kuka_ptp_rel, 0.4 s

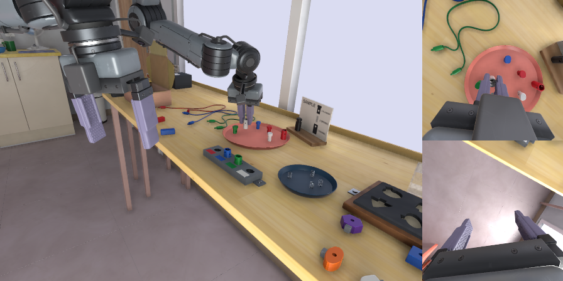R joints 4 -7 -38 94 15 -96 78, 386 40 164, 2 12 -99, 82 56 9, 94. L joints -21 1 16 97 63 -77 46, 188 478 52, -18 29 -94, 85 53 0, 15. Torso joints 621. Base. Camera 752 -43 312, -75 52 -41, 56 83 1

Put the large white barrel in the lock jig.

R: PTP_REL {A1 0.04, A2 -0.08, A3 -0.04, A4 -0.10, A5 0.01, A6 0.04, A7 0.03}
L: PTP_REL {A1 -2.76, A2 -0.10, A3 -5.54, A4 4.35, A5 -10.10, A6 5.00, A7 -8.27}
L: GRIP(9.5)
